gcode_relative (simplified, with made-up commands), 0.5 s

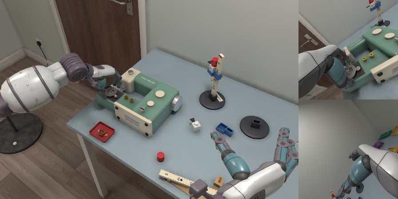R 710 -155 450, 87 47 -15, 49 -86 13, 119, tips 21 -14 152, 30 130 154, 6 130 155. L 901 479 97, 9 0 -100, -100 3 -9, 64, tips 22 -15 153, 34 -100 155, 9 -100 155. Base. Camera 314 -179 931, 55 41 -72, 58 -82 -2

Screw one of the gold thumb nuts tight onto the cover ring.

T2 G91 G1 X-0.1 Y0.2 Z13.3 A0.0 B0.0 C0.0 S64.0
